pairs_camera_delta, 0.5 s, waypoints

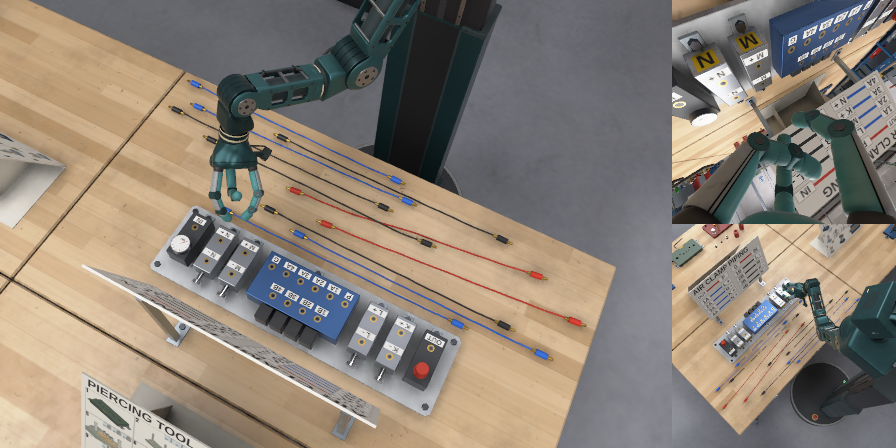R -207 -22 1192, 1 99 14, 35 13 -93, 30, tips 0 30 106, 17 10 152, -17 10 152. Base. Camera 1233, 2 -44 -90

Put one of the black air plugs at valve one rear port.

position x=+19 y=-17 z=+11 rotation rx=+23.6 ry=-15.6 rz=+0.0 grip=-1 thumb thumb_x=+0 thumb_y=+0 thumb_z=+0 index index_x=+0 index_y=+0 index_z=+0 middle middle_x=+0 middle_y=+0 middle_z=+0 | base forward=+0 left=+0 turn_left=+0.0
